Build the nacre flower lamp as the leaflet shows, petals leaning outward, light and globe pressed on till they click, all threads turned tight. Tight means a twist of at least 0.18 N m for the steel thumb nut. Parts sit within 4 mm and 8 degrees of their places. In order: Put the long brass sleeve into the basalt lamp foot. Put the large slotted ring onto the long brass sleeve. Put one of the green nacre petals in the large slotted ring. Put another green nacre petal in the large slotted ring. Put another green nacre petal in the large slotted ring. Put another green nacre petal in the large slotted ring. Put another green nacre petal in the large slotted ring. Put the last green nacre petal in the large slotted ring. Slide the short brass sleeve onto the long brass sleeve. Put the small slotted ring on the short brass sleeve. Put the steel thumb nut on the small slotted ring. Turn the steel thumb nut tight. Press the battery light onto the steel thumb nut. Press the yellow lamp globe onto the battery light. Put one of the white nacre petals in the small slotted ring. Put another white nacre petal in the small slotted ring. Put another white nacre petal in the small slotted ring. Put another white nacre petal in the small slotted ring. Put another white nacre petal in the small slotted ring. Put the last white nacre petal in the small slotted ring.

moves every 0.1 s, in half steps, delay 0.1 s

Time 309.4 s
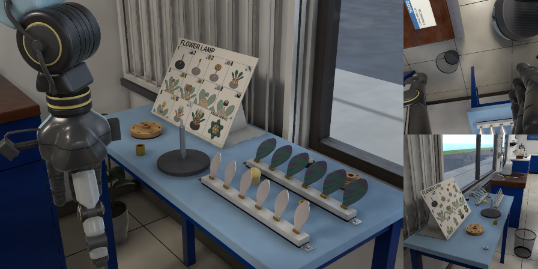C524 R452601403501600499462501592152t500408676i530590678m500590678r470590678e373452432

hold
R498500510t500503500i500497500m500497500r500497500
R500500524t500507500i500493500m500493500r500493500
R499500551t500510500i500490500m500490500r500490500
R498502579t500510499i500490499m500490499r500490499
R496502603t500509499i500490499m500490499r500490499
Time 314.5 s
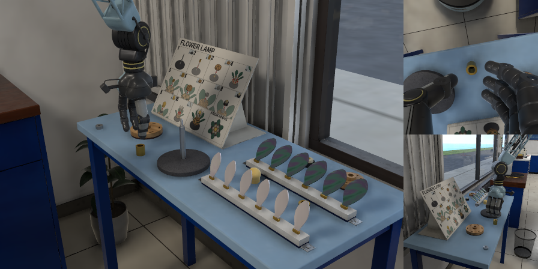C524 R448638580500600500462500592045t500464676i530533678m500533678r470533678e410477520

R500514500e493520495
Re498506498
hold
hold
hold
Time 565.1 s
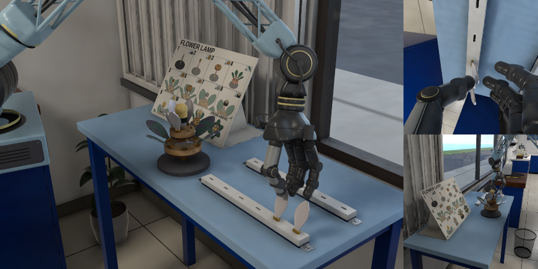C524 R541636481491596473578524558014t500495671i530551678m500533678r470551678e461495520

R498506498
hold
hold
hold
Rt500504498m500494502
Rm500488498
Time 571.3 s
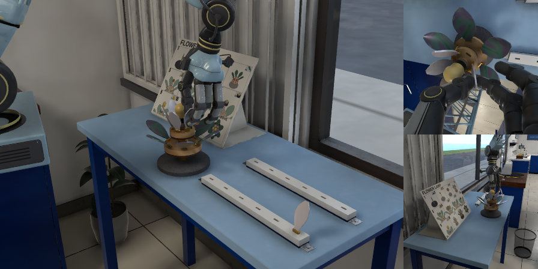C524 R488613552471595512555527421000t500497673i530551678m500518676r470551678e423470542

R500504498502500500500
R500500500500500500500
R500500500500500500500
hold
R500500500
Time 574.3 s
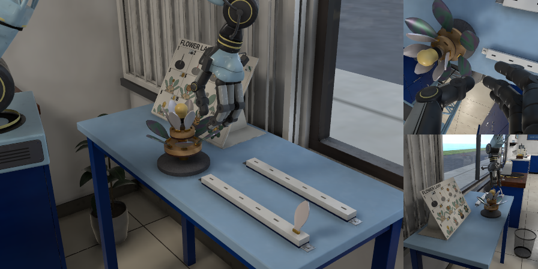C524 R501610535468595507570528434014t500495670i530551678m500533678r470551678e432474538

R567540406498438498500
R572538405499438496500
R572532405499438496500
R570526405499438496500
R572522405499438496500
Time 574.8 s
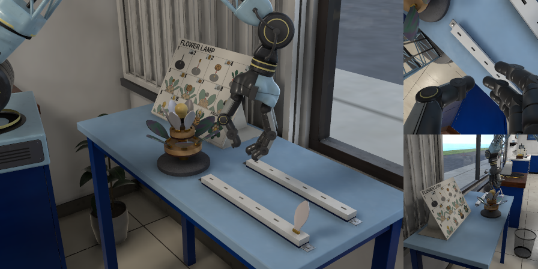C524 R520621508471595488595527483014t500495670i530551678m500533678r470551678e449485532

R572518403501436496500
R574514403501436496500
R574514405501440494500
R568520417499448494500
R559526431499456496500
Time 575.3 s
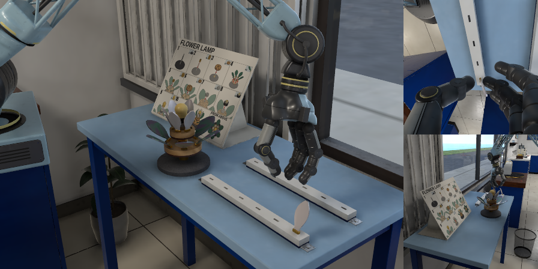C524 R540626482484596476589525539014t500495670i530551678m500533678r470551678e459493520

R541534450498472498500
R524538470501486496500
R509536483501494496500
R499530492
R497524495
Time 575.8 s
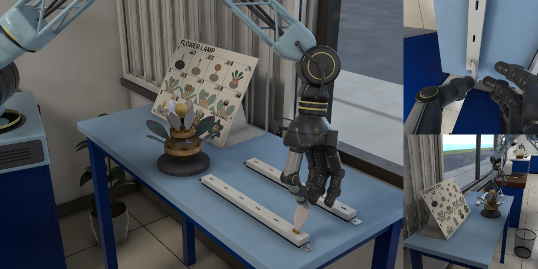C524 R550634469491596473578524558014t500495670i530551678m500533678r470551678e466500512

R496514497
R498506498
hold
hold
hold
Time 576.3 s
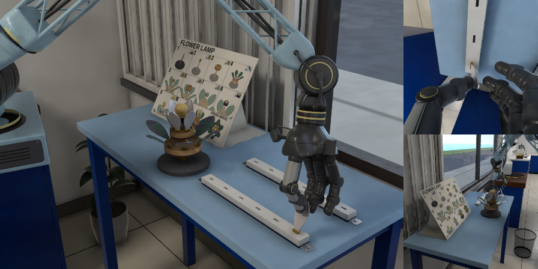C524 R550638468492596473578523558014t500495670i530551678m500533678r470551678e467502512

Rt500504498m500491500
Rm500487497
Rt500504499m500487497
Rm500488497
Rt500502500m500489498
Rt500502500m500489497
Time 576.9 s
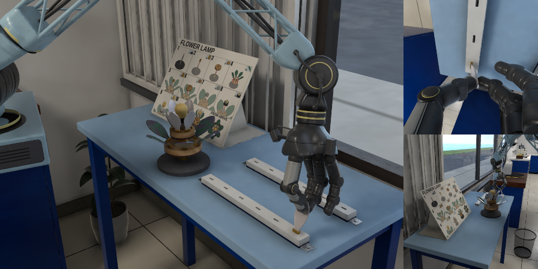C524 R550638468492596473578523558000t500498670i530551678m500520676r470551678e467502512

Rt500503501
hold
Rt500504502
Rt500504501
Rt500504499
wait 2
R498496500
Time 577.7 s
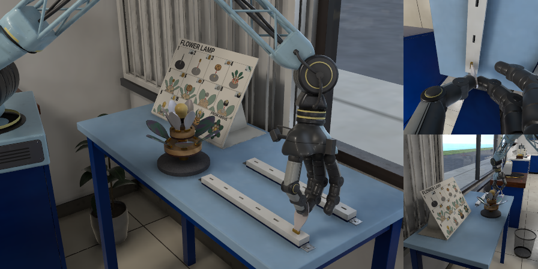C524 R550638468492596473578523558000t500498673i530551678m500519676r470551678e467502512

R498492500
R500484500
R500474500
R495464503
R492456513500502500500
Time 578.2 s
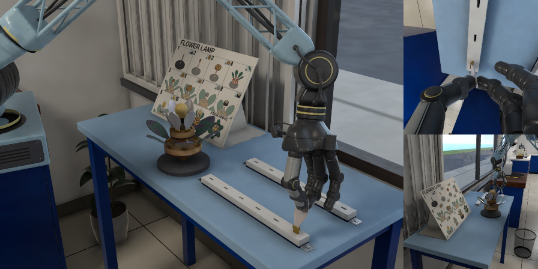C524 R550635468492596473578523558000t500497673i530551678m500519676r470551678e466500512

R486450534500508502500
R478448557500512502500
R473452583498514500500
R470458600500518502500
R472462611500518502500
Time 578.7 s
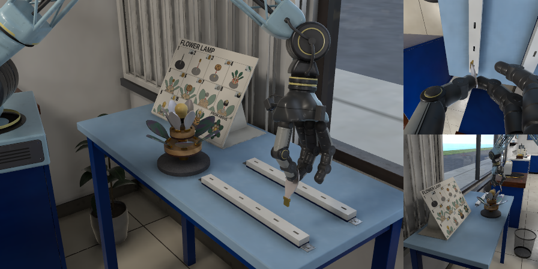C524 R545622480490596473582523552000t500497673i530551678m500519676r470551678e458491519

R472466613500518502500
R467466616500518502500
R464466613500518502500
R460464611500518502500e463478550
R457460608502518502500
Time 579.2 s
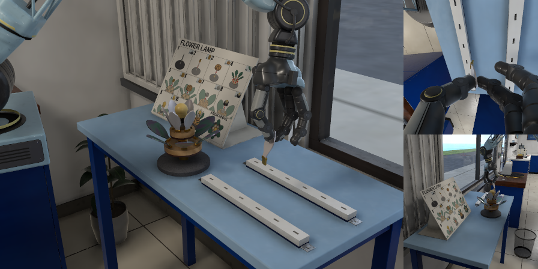C524 R536612511485596475590523537000t500497673i530551678m500519676r470551678e448484532

R453460607502518502500
R449460603500518502500
R442458599500518502500
R434458596500518500500
R425464588502516500500
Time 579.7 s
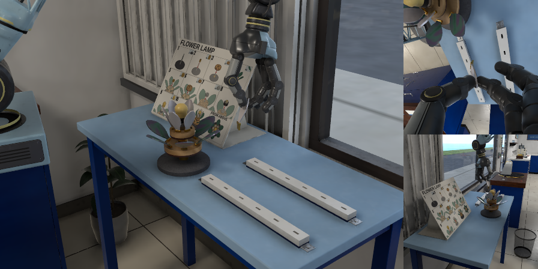C524 R522601540481596478595523521000t500497673i530551678m500519676r470551678e436477543

R419472581502514502500
R415492566500510502500
R416514550500506502500
R428536530
R447550511
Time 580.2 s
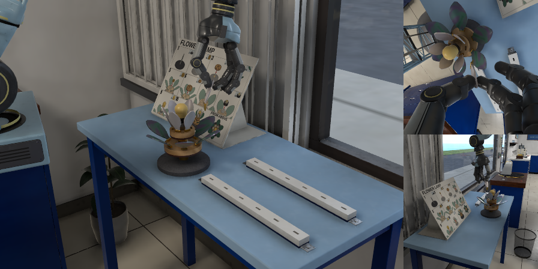C524 R500597560479596480597523511000t500497673i530551678m500519676r470551678e420469545

R469550503
R486538500
R494522499
R498512498
hold
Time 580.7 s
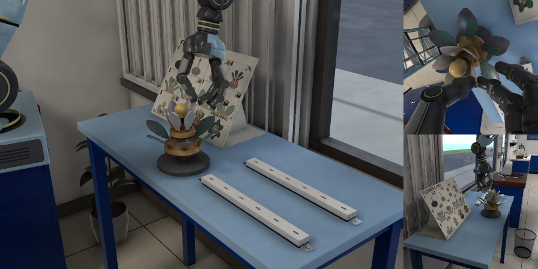C524 R492608562479596480597524511000t500497673i530551678m500519676r470551678e420470547

R500502500
hold
hold
hold
R500500502501502496500
R500502502501504494500
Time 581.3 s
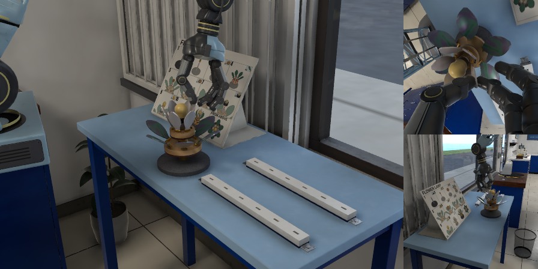C524 R492609562479596481597524511000t500497673i530551678m500519676r470551678e421470547

R500504502
R502506500498502498500
R500508498
R498506498
R499506496
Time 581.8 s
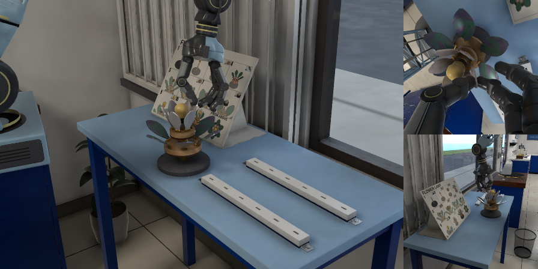C524 R492610562481596481598521508000t500497673i530551678m500519676r470551678e420470548

hold
R500504498
R500504498
R502506500502500502500
R504508503501500506500
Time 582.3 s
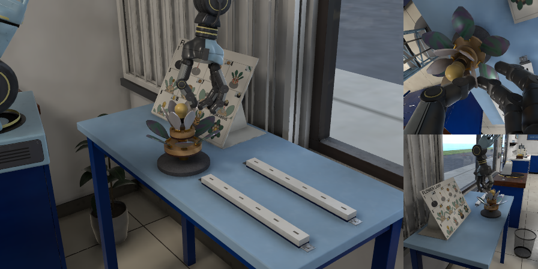C524 R492611561481596481597521508000t500497673i530551678m500519676r470551678e420470548

R504510503499500506500
R502512502499500504500
R500510500
R502506498
hold
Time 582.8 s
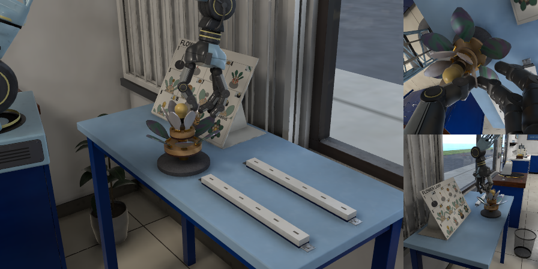C524 R492614562477596481597525508000t500497673i530551678m500519676r470551678e424472549

hold
Rt500496500m500506500
Rt500497497m500506498
Rm500506498
Rm500508500
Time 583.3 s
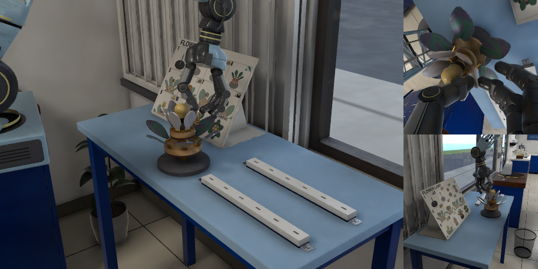C524 R492614562477596481597524508004t500495672i530551678m500523675r470551678e424473549

Rm500510502
Rm500507503
hold
hold
Rm500500501
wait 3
R502496500
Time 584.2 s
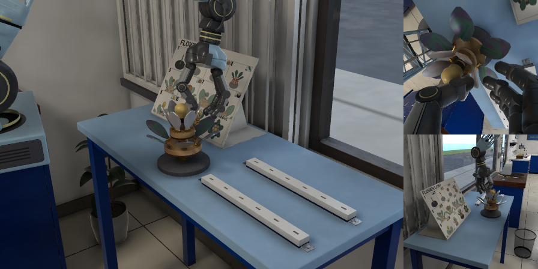C524 R492614562477596481597524508015t500495670i530551678m500533678r470551678e424473549

R504488501
R504476503
R506464503
R506448501
R502436500500500502500
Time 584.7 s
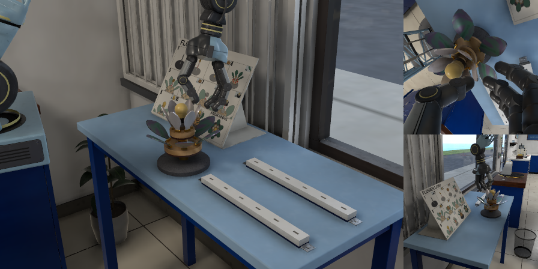C524 R494608562478596481597524508015t500495670i530551678m500533678r470551678e423471548

R492430497
R483430493
R477432492
R473440489
R477458492
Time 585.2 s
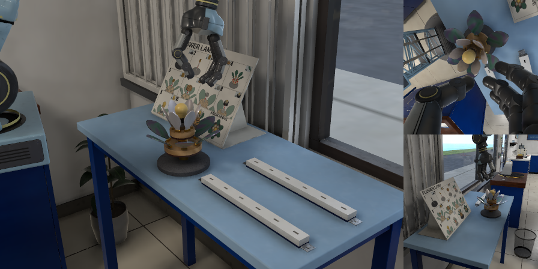C524 R490589561477596481597524508015t500495670i530551678m500533678r470551678e413465542

R485474493
R494488497
hold
hold
hold
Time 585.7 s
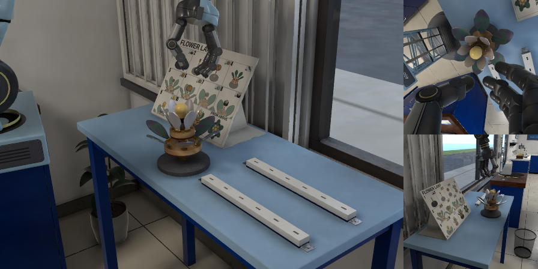C524 R487584560477595481596525508015t500495670i530551678m500533678r470551678e407463539

hold
hold
hold
hold
hold
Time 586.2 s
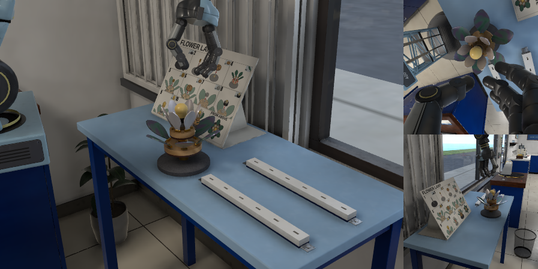C524 R487584560477595481596525508015t500495670i530551678m500533678r470551678e408463539

hold
hold
hold
hold
hold
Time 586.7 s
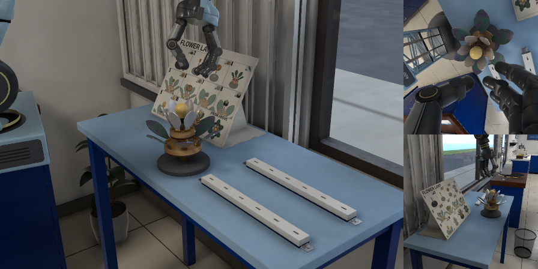C524 R487584560477595481596525508015t500495670i530551678m500533678r470551678e408463539

done
